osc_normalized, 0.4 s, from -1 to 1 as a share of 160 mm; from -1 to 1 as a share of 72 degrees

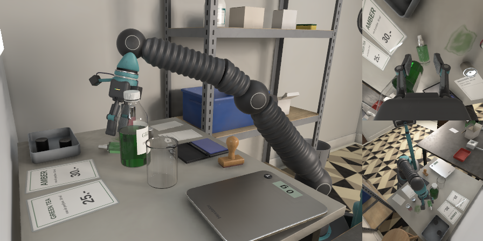R 652 317 66, 13 23 -96, -1 -97 -23, 53. Camera 310 950 317, 23 -92 -30, -97 -25 1

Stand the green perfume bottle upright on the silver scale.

[0.009, 0.005, -0.017, -0.012, -0.027, 0.096, -0.10]
